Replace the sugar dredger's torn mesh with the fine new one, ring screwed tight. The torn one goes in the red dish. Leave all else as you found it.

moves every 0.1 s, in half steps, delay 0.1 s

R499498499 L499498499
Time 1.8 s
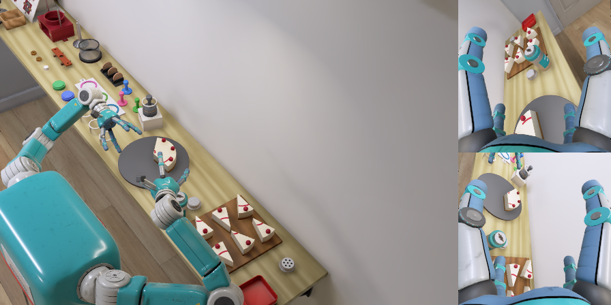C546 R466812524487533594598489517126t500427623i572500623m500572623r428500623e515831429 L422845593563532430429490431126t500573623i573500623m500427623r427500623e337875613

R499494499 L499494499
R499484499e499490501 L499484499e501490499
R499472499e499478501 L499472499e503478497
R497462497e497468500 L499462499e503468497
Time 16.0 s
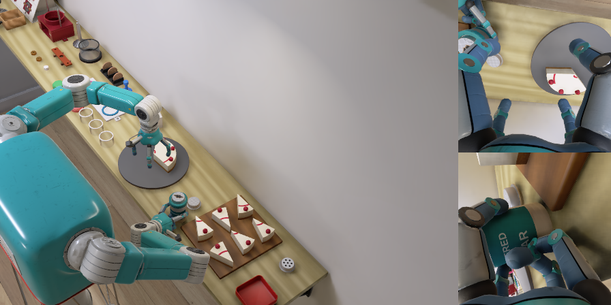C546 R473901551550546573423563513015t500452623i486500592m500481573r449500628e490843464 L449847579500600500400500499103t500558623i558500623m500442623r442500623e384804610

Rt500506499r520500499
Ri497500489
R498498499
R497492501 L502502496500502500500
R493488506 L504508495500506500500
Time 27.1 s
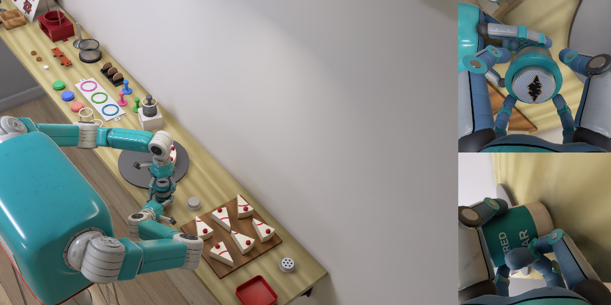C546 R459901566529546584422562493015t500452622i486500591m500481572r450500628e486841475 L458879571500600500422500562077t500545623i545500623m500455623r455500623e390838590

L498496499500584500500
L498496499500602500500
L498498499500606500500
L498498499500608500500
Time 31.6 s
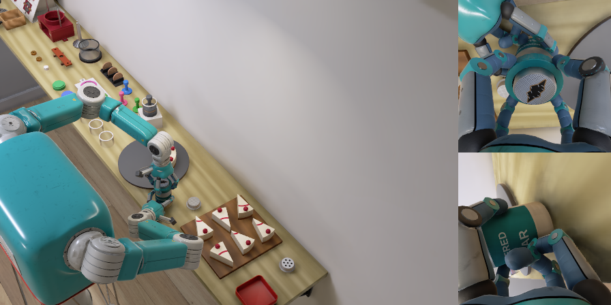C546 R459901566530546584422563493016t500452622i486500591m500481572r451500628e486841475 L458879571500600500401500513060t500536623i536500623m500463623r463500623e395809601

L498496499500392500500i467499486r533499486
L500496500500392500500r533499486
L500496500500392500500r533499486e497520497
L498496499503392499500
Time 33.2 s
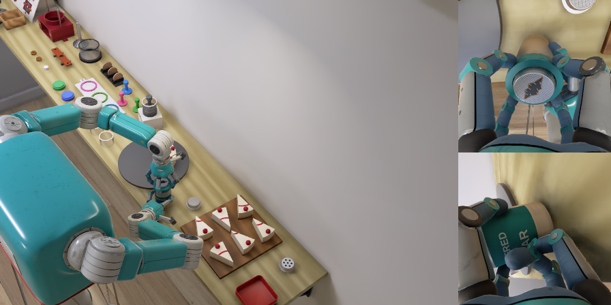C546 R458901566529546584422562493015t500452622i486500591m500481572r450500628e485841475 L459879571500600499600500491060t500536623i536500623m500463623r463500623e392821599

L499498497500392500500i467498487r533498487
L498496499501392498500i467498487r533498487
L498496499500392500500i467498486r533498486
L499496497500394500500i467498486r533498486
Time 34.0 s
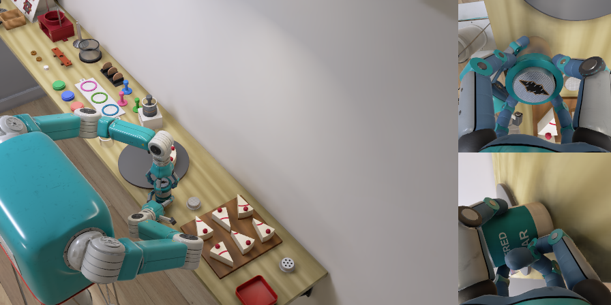C546 R459901566530546584422562493015t500452622i486500591m500481572r450500628e486841475 L459879571500600500508500600060t500536623i536500623m500463623r463500623e391830595

L500496500500394500500i467498486r533498486
L501498498501394498500i467498487r533498487
L498494499501416498500i467498487r533498487
L498488499500458500500i467498487r533498487
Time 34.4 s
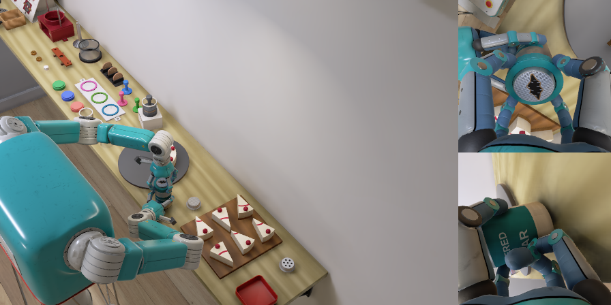C546 R459901566530546583422562493015t500452622i486500591m500481572r450500628e486841475 L459879571500600500435499576060t500536623i536500623m500463623r463500623e390835592

L498488499i468498487m500533487r533498487
Lt500479493i468498487r533498487
Li468498487r533498487
Li468497487r533497487
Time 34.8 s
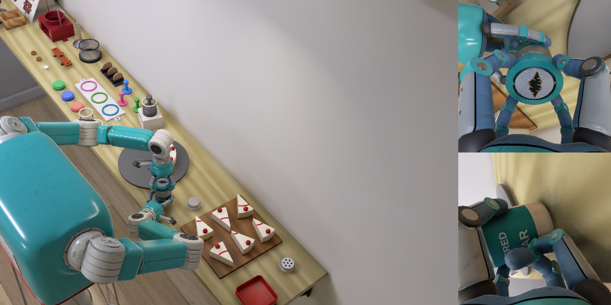C546 R459901566530546583422562493015t500452622i486500591m500481572r450500628e486841475 L458877571499600500422499562060t500536623i536500623m500463623r463500623e390836591

Li467497486m500533486r533497486
Rt500489500r493500500 Li467497486r533497486
Rt500487500r488500499 Li467497486r533497486
Rt500489499r486500498 Li467497486r533497486
Rt500493500r485500497 Li467497486r533497486
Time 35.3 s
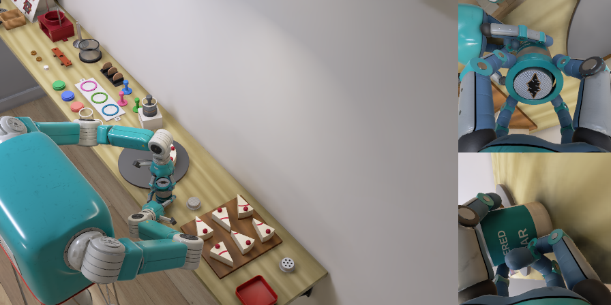C546 R459901566530547583422563493026t500442622i486500591m500481572r443500628e486841475 L458877571499600500422499562060t500536623i536500623m500463623r463500623e390836591

Rt500497501r486500496 Li467497486r533497486
Rr489500496 Li467497486r533497486
Rr494500497 Li467497486r533497486
Li467497486r533497486
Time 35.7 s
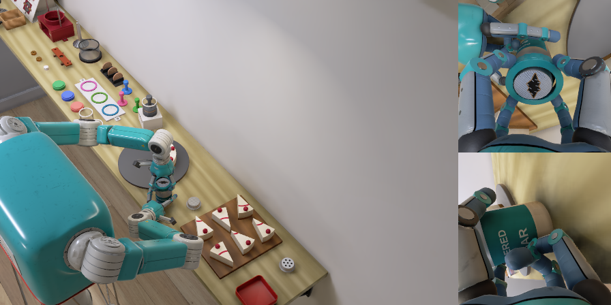C546 R459901566530547583422563493030t500437623i486500591m500481572r428500624e485841475 L458877571499600500422499562060t500536623i536500623m500463623r463500623e391836591

Li467497486r533497486
Li467497486r533497486
Li467497486r533497486
Li467497486r533497486
Li467497486r533497486
R496490489 L499488497500504500500i467497486r533497486
R490476472 L499474497500510500500i467497486r533497486
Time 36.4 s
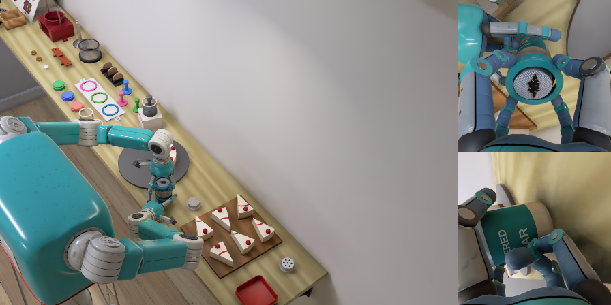C546 R459901566530547583422563493030t500438623i486500591m500481572r426500623e485841475 L458877571499600500422499563060t500536623i536500623m500463623r463500623e390836591

R485460459499498497500 L497458501499516497500i467497486r533497486
R483444449494494493500 L491448505498522495500i467496486r533497486
R485436459488488488500 L477450514495524487500i467496486r533496486
R492440479482482481500e533432521 L461464525488520477500i467496486r533496486
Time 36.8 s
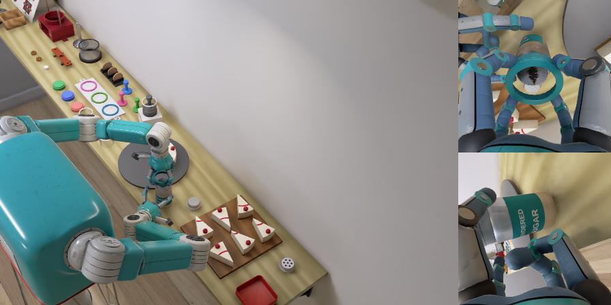C546 R455892557528548583425565488030t500437623i486500591m500481572r426500623e491838472 L457868572502600499431502573060t500536623i536500623m500463623r463500623e390833594

R497450501479478478500 L451480533483516473500i467496486r533496486e412530538
R502456512477478477500 L448486539482514471500i467496486r533496486
R504462515477480477500 L447488536482512471500i467496486r533496486
R505464518477480477500 L448486534482512471500i467496486m500534486r533496486
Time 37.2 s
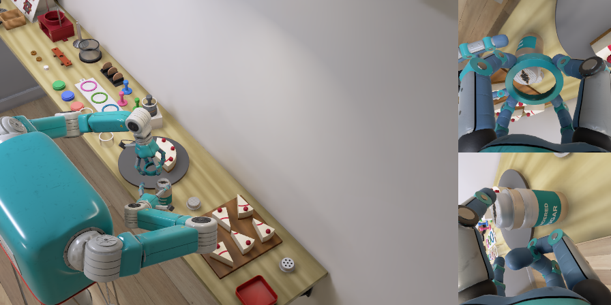C546 R455882557524557578439572467030t500438623i486500591m500481572r426500623e496823477 L448864579522597486443524578060t500536623i536500623m500463623r463500623e373837602

R505464519477478477500 L450488535482512471500i467496486r533496486
R506464522477478477500 L453490534482512471500i467496486r533496486
R507464520479478478500 L457490529485512474500i467496486r533496486
R505466519480480481500 L466492523489508480500i467496487r533496486
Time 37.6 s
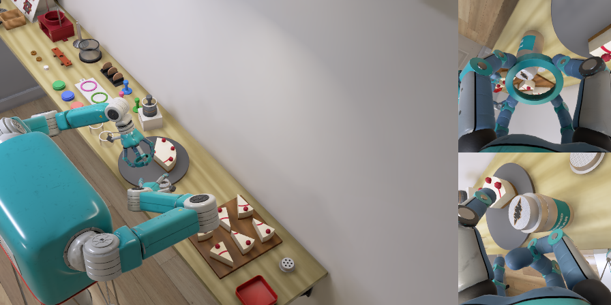C546 R457875562523566572459573446030t500438623i486500591m500481572r426500623e496807485 L438862586540587471457546578060t500536623i536500623m500463623r463500623e352842605

R504470515481484483500 L478494515492504488500i467496487r533496486
R505476513485486485500 Li467496486r533496486
R503484508491490490500 Li467496486r533496486
Li467496487r533496486
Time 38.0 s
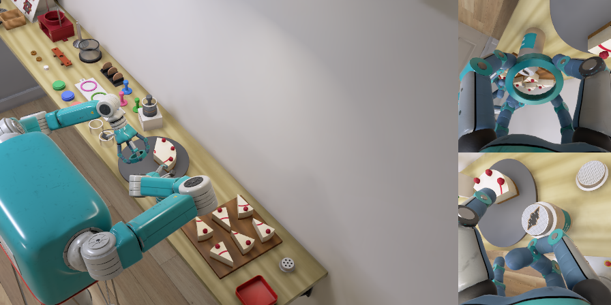C546 R458870565523571566475570433030t500437623i486500591m500481572r426500623e493794490 L434861589546582466464553577060t500536623i536500623m500463623r463500623e343843604

Li467496487r533496486
R498498499 Li467496486r533496486
Li467496486r533496486
Rt500518500i503500509r505500500 Li467496487r533496486
Ri511500515r513500504 Li467496487r533496486
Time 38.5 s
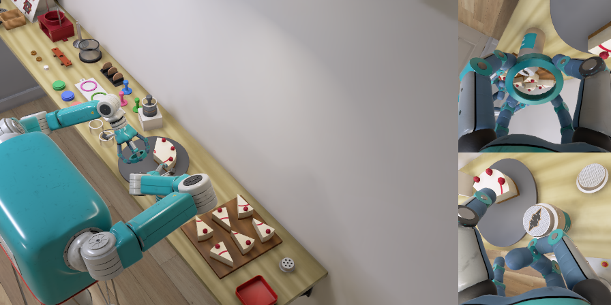C546 R458869566523572566476570433029t500438623i486500591m500481572r426500623e493792491 L435861589546582466463552577060t500536623i536500623m500463623r463500623e343843604

Ri512500514r514500503 Li467496486r533496486
Ri514500514r513500503 Li467496486r533496486
Ri516500512r510500500 Li467496487r533496486
Ri517500511r508500499 Li467496487r533496486
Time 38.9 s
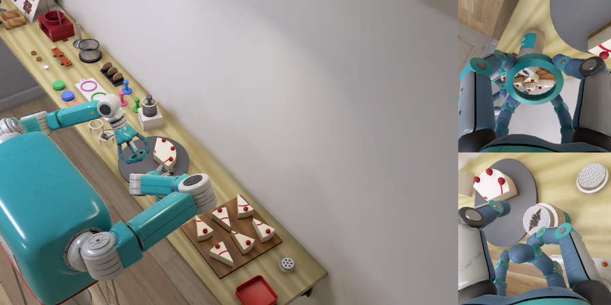C546 R458869566523572566476570433014t500455623i499500609m500482579r442500626e493792491 L435861589546582466463552577060t500536623i536500623m500463623r463500623e343843604

Ri518500510r507500499 Li467496487r533496486
Ri519500508r508500498 Li467496487r533496486
Ri518500506r508500498 Li467496487r533496486
Ri517500503r507500498 Li467496487r533496486
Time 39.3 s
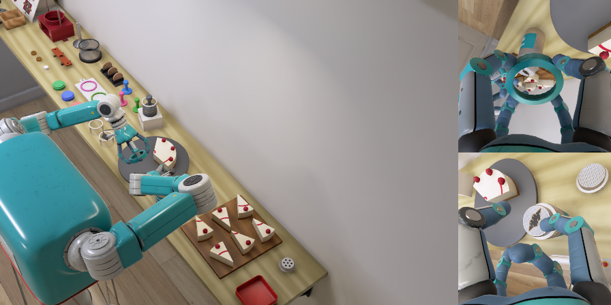C546 R458869566523572566476570433013t500456623i520500621m500482579r452500624e493792491 L435861588546582466463552577060t500536623i536500623m500463623r463500623e343843604

Ri516500501 Li467496487r533496486
Ri515500500 Li467496487r533496486
Li467496487r533496486
R500506504 Li467496487r533496486
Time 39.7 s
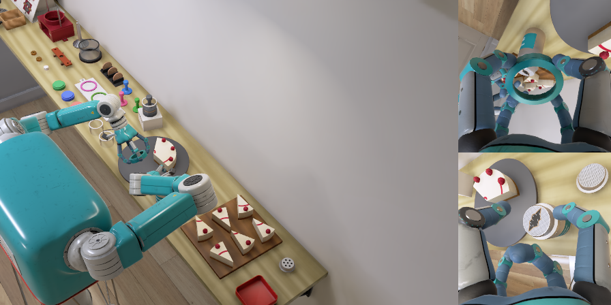C546 R458869566523572566476570433014t500455623i539500623m500482579r457500623e493792491 L435861588546582466463552577060t500536623i536500623m500463623r463500623e343843604

R505520513498500499500 Li467496487r533496486
R508526517 Lt500480494i467496487r533496486
R508522517 L498498499501502498500i467496487r533496486
R506514511 L498496499i467496487r533496486
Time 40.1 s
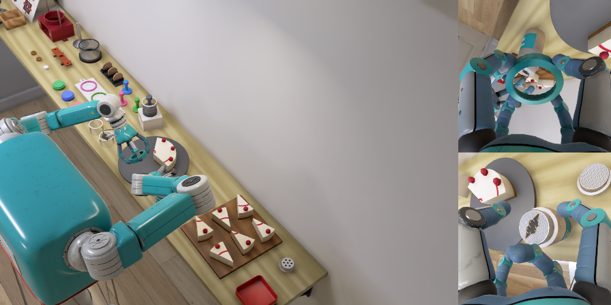C546 R460874568523572565476569432014t500455623i543500623m500482579r457500623e492795492 L435861589546582466463552577060t500536623i536500623m500463623r463500623e343843604

L498496499500500500500i467496487r533496486
Li467495487r533496486
Li468495487r533495486
Li468495487r533495486
R498498499i486500501r513500501 Li468495487r533495486
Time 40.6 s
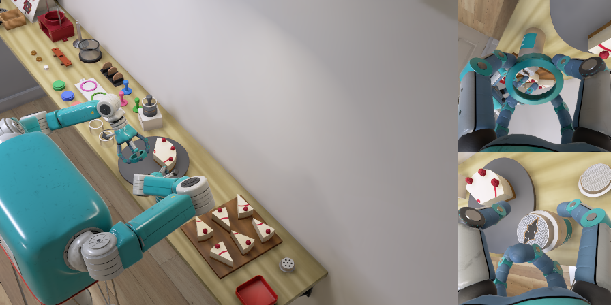C546 R460875569523572565476569432014t500455623i543500623m500482579r457500623e491797492 L435861589546582466464552577060t500536623i536500623m500463623r463500623e343843604

Ri487500501 Li468495487r533495486
Ri486500500r513500501 Li467495487r533495486
Ri487500499r513500499 Li467495487r533495486
Rr510500499 Li468495487r533495486
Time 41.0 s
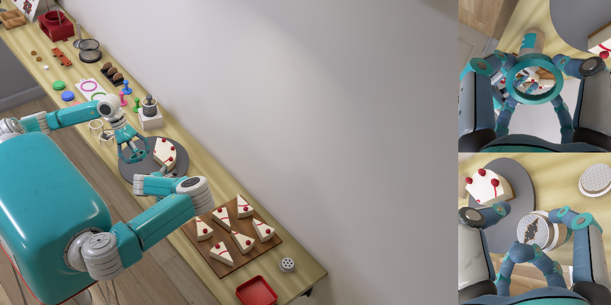C546 R460875569523572565476569432014t500455623i529500624m500482579r470500624e491797492 L435861589546582466464552577060t500536623i536500623m500463623r463500623e343843604

Ri492500499r509500499 Li468495487r533495486
Ri488500497r514500497 Li468495487r533495486
Ri487500497r515500497 Li468495487m500534485r533495486
Li467495487r533495486
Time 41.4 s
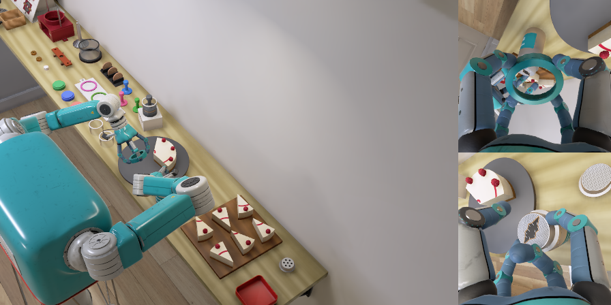C546 R460875570523572565476569432013t500456623i527500625m500482579r473500625e491797492 L435861589546582466464552577060t500536623i536500623m500463623r463500623e343843604

Li467495487r533495486
Li467495487m500534486r533495486
Li467495487m500533486r533495486
Li467495487r533495486
R500494500 Li467495487r533495486
R498486499 Li467495487m500534486r533495486
R501478498 Li467495487r533495486
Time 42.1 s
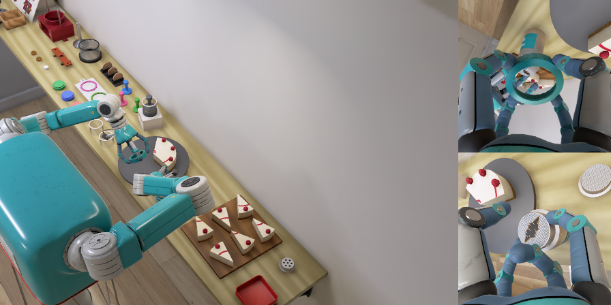C546 R460875569523572565476569432013t500456623i527500625m500482579r473500626e491797492 L435861589546582466464552577060t500536623i536500623m500463623r463500623e343843604

R507472494500502500500 Li468495487r533495486
R521474481500508500500 Li468495487m500533486r533495486
R540482467501518498500 Li468495487r533495486
R560492452500526500500 Li467495487m500534486r533495486
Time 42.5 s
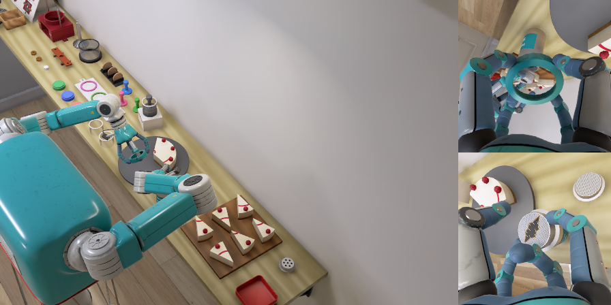C546 R464870567526572564473569433013t500456623i527500625m500482579r473500626e493793491 L434861589546582466464552577060t500536623i536500623m500463623r463500623e343843604

R574502440500530500500 Li467495487r533495486
R583508433500532500500 Li467495487r533495486
R583510433500534500500 Li467495487r533495486
R583510433500534500500 Li467495487m500533486r533495486
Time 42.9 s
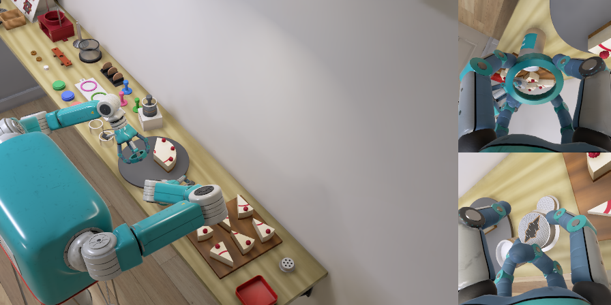C546 R480871554540572557459569441013t500456623i527500625m500482579r473500626e500793482 L435861589546582466464552577060t500536623i536500623m500463623r463500623e343843604

R583510433501534498500 Li468495487r533495486
R583510433501534498500 Li468495487r533495486
R581510433500534500500 Li467495487m500534486r533495486
R580510430498534499500 Li467495487r533495486
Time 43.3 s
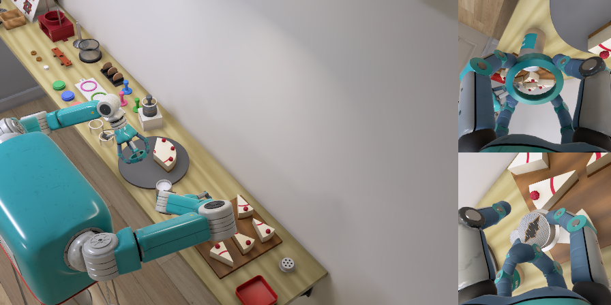C546 R499874539553572545445570454013t500456623i527500625m500482579r473500626e507794470 L435861589546582466464552577060t500536623i536500623m500463623r463500623e343843604

R577510427498536499500 Li467495487r533495486
R572510420500536500500e518496449 Li467495487r533495486
R567508416500534500500 Lt500480494i467495487r533495486
R563508414500534500500 Li468495487m500533486r533495486
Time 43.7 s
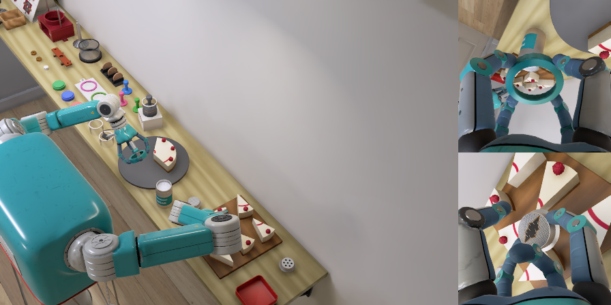C546 R515877523563572530435570469013t500456623i527500625m500482579r473500626e511794459 L435861589546582466464552577060t500536623i536500623m500463623r463500623e343844604

R559510412500534500500 Li468495487r533495486
R558512410500534500500 Li468495487m500534486r533495486
R556510411501534498500 Li467495487r533495486
R557510409501534498500 Li467495487r533495486
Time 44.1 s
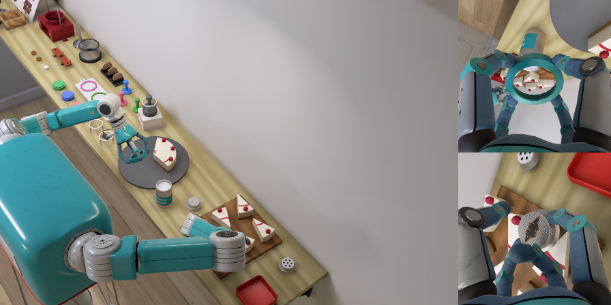C546 R529879503568572513429569487013t500456623i527500625m500482579r473500626e514795446 L435861589546582466464552577060t500536623i536500623m500463623r463500623e343844605

R558510410500534500500 Li467495487r533495486
R558512410500534500500e500494454 Li468495487r533495486
R555518413500534500500 Li468495487r533495486
R547528427498530499500 Li468495487r533495486
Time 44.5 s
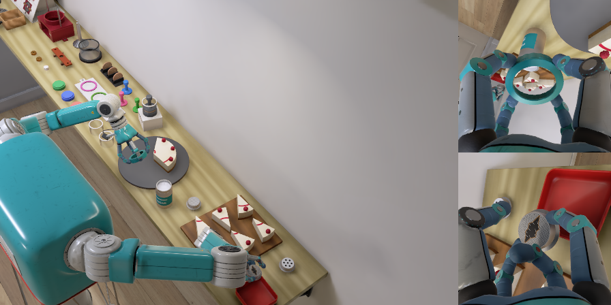C546 R542882483570572496429570505013t500456623i527500625m500482579r473500626e514795434 L435861589546582466464552577060t500536623i536500623m500463623r463500623e343843604

R531540448498520499500 Li468495487r533495486
R516532474500510500500 Li467495487r533495486
R504516491 Li467495487r533495486
Li468495486r533495485
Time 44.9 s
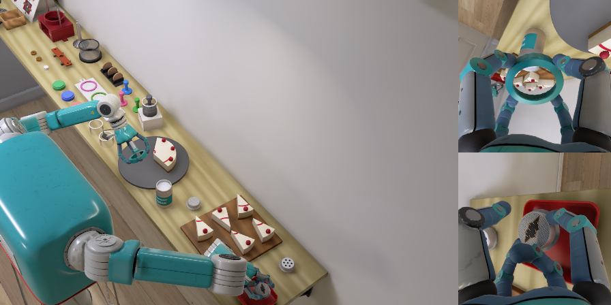C546 R548890473568572486430570514013t500456623i527500625m500482579r474500626e514798431 L435861589546582466464552577060t500536623i536500623m500463623r463500623e343843604

Li468495486r533495485
Li468495487r533495486
R500496500 Li467495487r533495486
Li467495486m500534485r533495485
R500496500 Li467495486r533495485
R500496500 Li467495486r533495486
Li467495486r533495486
Li467495486r534495486
Li467495486r534495486
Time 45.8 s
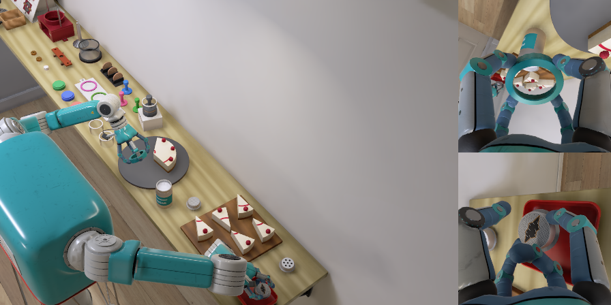C546 R548890474568572486430570514013t500456623i527500625m500482579r474500626e514799431 L435861589546582466464552577060t500536623i536500623m500463623r463500623e343843604

R498498499 Li467495486r534495486
R498508499 Li467495486r533495486
R498522499 Li467495486r533495486
R500530500 Li467495486r533495486
R498532499 Li467495486r534495486
R498524499502500501500 Li467495486r534495486
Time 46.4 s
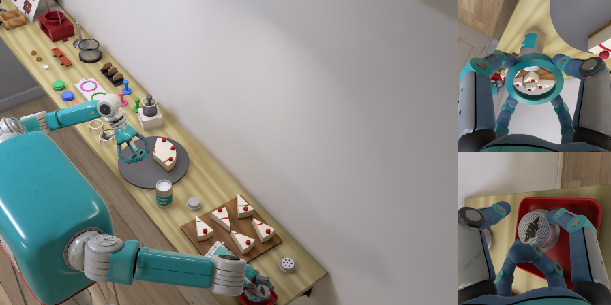C546 R548894474569572486430570514013t500456623i527500625m500482579r474500626e514802432 L435861589546582466464552577060t500536623i536500623m500463623r463500623e343843604

R498514499 Li467495486r534495486
Li467495486r533495486
R498500499 Li467495486r533495486
Li467495486r533495486
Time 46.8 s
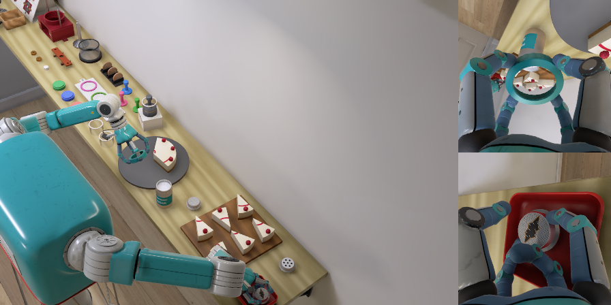C546 R548898474568572487430570514013t500456623i527500625m500482579r473500626e514805433 L434861589546582466464552577060t500536623i536500623m500463623r463500623e343843604

Li467495486r534495486
Li467495486r534495486
Li467494486r533495486
Li467494486r533495486
R499500497 Li467494486r534495486
Li467494486r534495486
Li467494486r533494486
Li467494486r533494486
Li467494486r533494486
Ri511500500r487500500 Li467494486r534494486
Ri514500500r486500500 Li467494486r534494486
Ri514500499r486500499 Li467494486r533494486
Ri507500499r493500499 Li467494486r533494486
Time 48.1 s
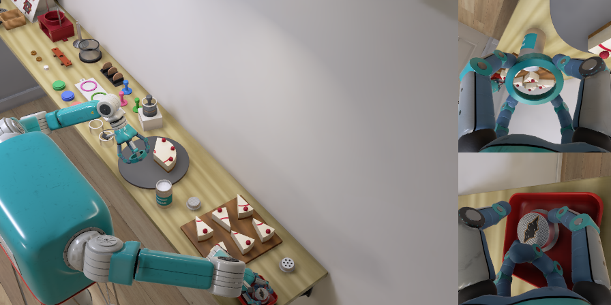C546 R548899474568572487430569514013t500456623i534500625m500482579r466500626e513805433 L434861589546582466464552577060t500536623i536500623m500463623r463500623e343843604

Ri499500498r500500498 Li467494486r533494486
Rr503500499 Li467494486r534494486
Ri497500499r503500499 Li467494486r534494485
Li467494486r533494486
Li467494486r533494486
Li467494486r533494486
Li467494485r534494485
Li467494485r534494485
Li467494486r533494486
R498486499500498500500 Li467494486r534494486
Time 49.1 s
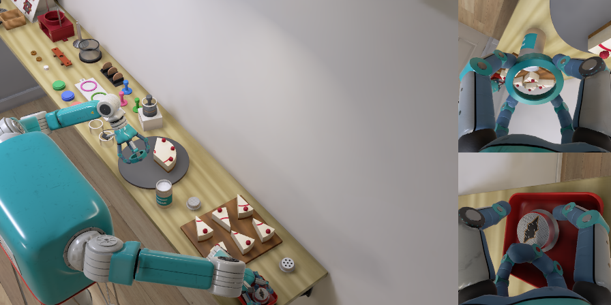C546 R548899474568572487430569514014t500455623i537500623m500482579r463500624e513805433 L435861589546582466464552577060t500536623i536500623m500463623r463500623e343843604

R497470501500496500500 Li467494485r534494485
R493454512500488500500 Li467494485r534494485
R484444532500478500500 Li467494485r534494485
R475450557500470500500 Li467494485r534494485
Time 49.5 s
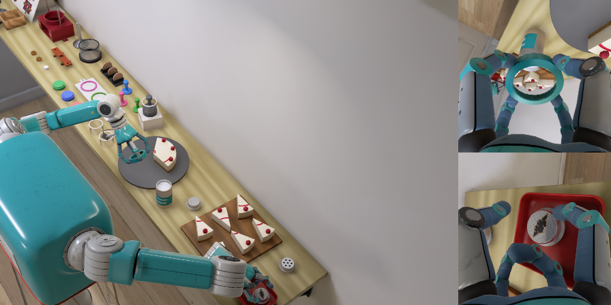C546 R547892476569572491429569510014t500455623i537500623m500482579r463500624e514801431 L435861589546582466464552577060t500536623i536500623m500463623r463500623e343843604

R466464579500466500500e503480529 Li467494485r534494485
R459478591500464500500e502490546 Li467494485r534494485
R457488595500462500500e499500552 Li467494485r534494485
R458492597500462500500e498506551 Li467494486r534494485
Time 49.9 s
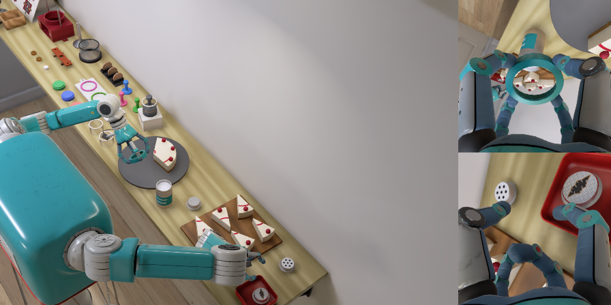C546 R539885494569572509428569491014t500455623i537500623m500482579r463500624e514796437 L435861589546582466464552577060t500536623i536500623m500463623r463500623e343843604

R458492597501462498500e495502557 Li467494486r534494485
R454492596500462500500e493500556 Li467494485r534494485
R451492594500462500500 Li467494485r534494485
R446492590500462500500 Li467494485r534494485
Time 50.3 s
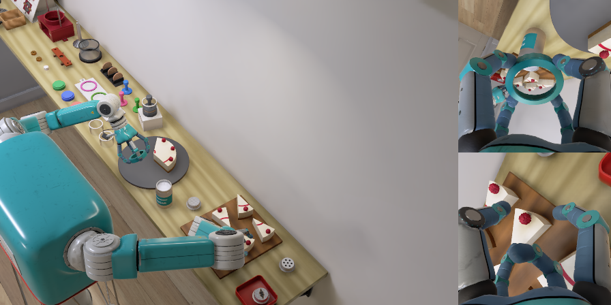C546 R530884515564572527434569471014t500455623i537500623m500482579r463500624e513797448 L435861589546582466464552577060t500536623i536500623m500463623r463500623e343843604

R441490586502462501500 Lt500481494i467494485r534494485
R435490581502462501500 Li467494485r534494485
R427492578500462500500 Li467494485r534494485
R425492574500462500500 Li467494485r534494485
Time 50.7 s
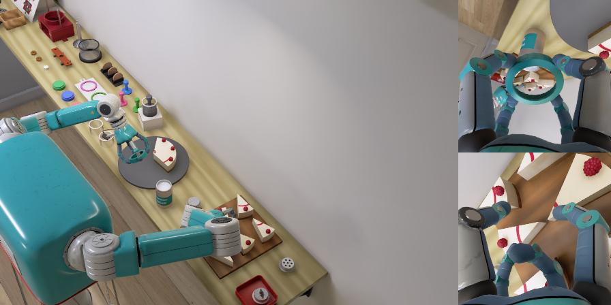C546 R517883534553572544445569454014t500455623i537500623m500482579r463500624e511797459 L435861589546582466464552577060t500536623i536500623m500463623r463500623e343843604

R425492572500462500500 Li467494485r534494485
R425492572500464500500 Li467494485r534494485
R421494573502462501500e474498554 Li467494485r534494485
R425502568502464501500 Li467494485r534494485
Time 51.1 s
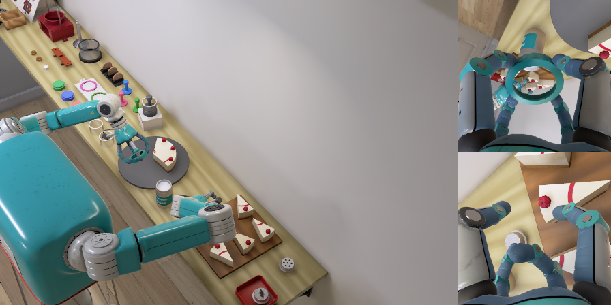C546 R500882551539572557460569440014t500455623i537500623m500482579r463500624e507798470 L435861589546582466464552577060t500536623i536500623m500463623r463500623e343843604

R432516562500464500500 Li467494485r534494485
R449532548500472500500 Li467494485r534494485
R471542527500482500500 Li467494485r534494485
R488536508500492500500 Li467494485r534494485
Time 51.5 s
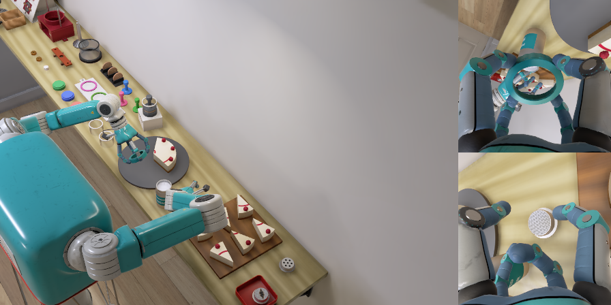C546 R487887563525572565474569433014t500455623i537500623m500482579r463500624e501800480 L434861589546582466464552577060t500536623i536500623m500463623r463500623e343843604

R498516499 Li467494485r534494485
Li467494485r534494485
Li467494485r534494485
Li467494485r534494485
Li467494485r534494485
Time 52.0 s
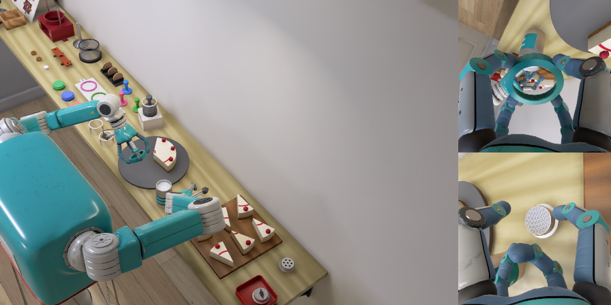C546 R487891564523572565476569432014t500455623i537500623m500482579r463500624e500804481 L435861589546582466464552577060t500536623i536500623m500463623r463500623e343843604

R499498502 Li467494485r534494485
R501506507 Li467494485r534494485
R504516515 Li467494486r534494486
R508526517503500499500 Li467494486r534494486
R506532516 Li467494485r534494485
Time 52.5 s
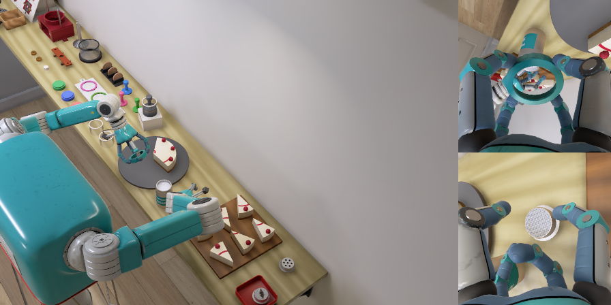C546 R487893566523572565476569432014t500455623i537500623m500482579r463500624e498806482 L434861589546582466464552577060t500536623i536500623m500463623r463500623e343843604

R504526511 Li467494486r534494486
R501516507 Li467494486r534494486
R501508503 Li467494486r534494486
Li467494486r534494486
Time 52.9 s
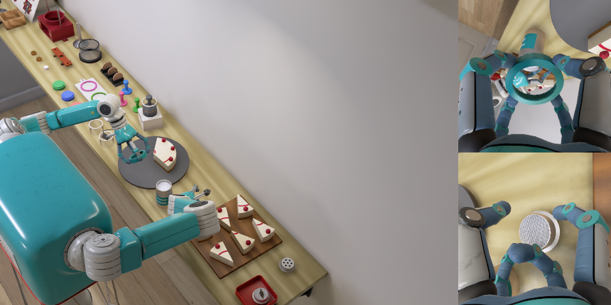C546 R489899568524571566476570433014t500455623i537500623m500482579r463500624e496812483 L435861589546582466464552577060t500536623i536500623m500463623r463500623e343843604

Li467494486r534494486
Li467494486r534494486
Ri491500500r509500500 Li467494486r534494486
Ri487500500r514500500 Li467494486r534494486
Ri487500500r514500499 Li467494486r534494486
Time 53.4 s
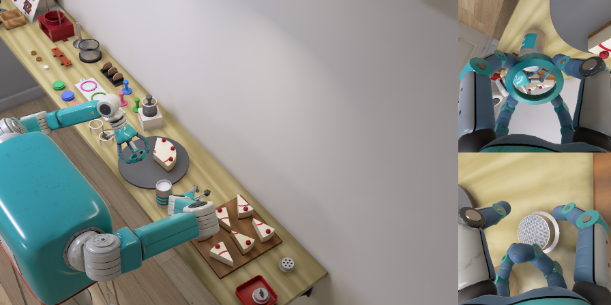C546 R489900568524571566476570433014t500455623i535500623m500482579r465500624e496812483 L435861589546582466464552577060t500536623i536500623m500463623r463500623e343843604

Rr509500499 Li467494486r534494486
Ri489500498r510500498 Li467494486r534494486
Ri485500497r512500498 Li467494486r534494486
Li467494486r534494486
Ri487500497r513500497 Li467494486r534494486
